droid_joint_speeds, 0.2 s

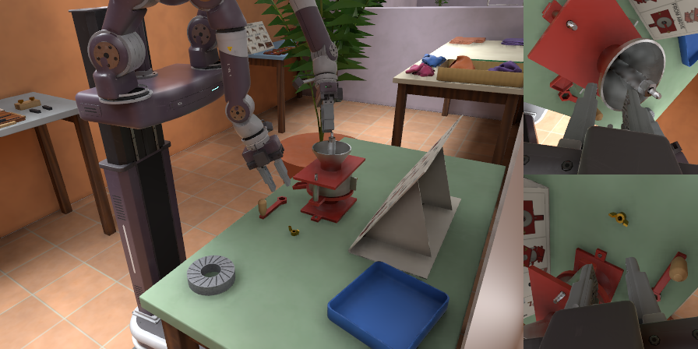R joints -20 29 53 95 0 -21 91, 417 -60 147, 39 14 -91, -86 -30 -41, 32. L joints 13 23 48 84 65 34 -44, 473 167 234, 24 -46 -85, 39 -76 52, 29. Torso joints 849. Base. Camera 804 -874 622, -43 79 -44, 89 46 -4

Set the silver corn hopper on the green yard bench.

[-0.08, 0.00, 0.48, 0.06, 0.03, -1.28, -0.02, 0.66, 0.00, 0.00, 0.00, 0.00, 0.00, 0.00, 0.00, 0.69, 0.000, 0.000, 0.000, 0.00]
